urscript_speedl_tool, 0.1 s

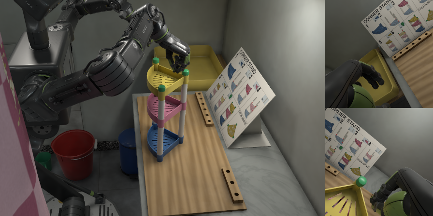R 63 565 1013, 0 100 0, 99 0 12, 0, tips 14 41 124, 23 47 125, 6 50 124, -10 41 62, -21 40 56. L -74 664 1422, 1 100 0, -99 0 -11, 35, tips 15 -22 124, 23 -71 125, 7 -71 125, -10 -40 66, -21 -39 60. Base. Camera 957, 1 59 81, 100 -2 0

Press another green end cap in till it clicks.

speedl(in_tool([0.108, 0.105, 0.022, 0.00, 0.00, 0.00]), a=5) # right
rq_move(255) # right
set_thumb([0.000, 0.014, -0.006]) # right
set_index([0.000, 0.000, 0.000]) # right
set_middle([0.000, 0.000, 0.000]) # right
set_ring([0.000, 0.000, 0.000]) # right
set_little([0.000, 0.000, 0.000]) # right
speedl(in_tool([0.000, 0.000, 0.000, 0.00, 0.00, 0.00]), a=5) # left
rq_move(162) # left
set_thumb([0.000, 0.000, 0.000]) # left
set_index([0.000, 0.000, 0.000]) # left
set_middle([0.000, 0.000, 0.000]) # left
set_ring([0.000, 0.000, 0.000]) # left
set_little([0.000, 0.000, 0.000]) # left
set_base([0.000, 0.000, 0.00])
